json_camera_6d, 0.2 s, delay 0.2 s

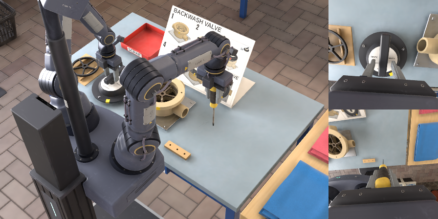R 166 -42 1666, 5 69 73, 76 44 -47, 29. L -226 -145 2146, 5 68 73, 76 45 -47, 46. Base. Camera 1540, -5 -68 -73
{"right": {"position": [0.166, -0.042, 1.666], "rotation": [0.643, -0.577, 0.503, 0.765, 0.443, -0.468], "gripper": 0.029}, "left": {"position": [-0.226, -0.145, 2.146], "rotation": [0.650, -0.576, 0.495, 0.758, 0.449, -0.473], "gripper": 0.046}, "base": [0.000, 0.000, 0.000]}

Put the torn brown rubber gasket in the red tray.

{"right": {"position": [0.166, -0.042, 1.666], "rotation": [0.643, -0.578, 0.503, 0.765, 0.443, -0.468], "gripper": 0.000}, "left": {"position": [-0.202, -0.172, 2.103], "rotation": [0.650, -0.576, 0.495, 0.758, 0.449, -0.473], "gripper": 0.018}, "base": [0.000, 0.000, 0.001]}
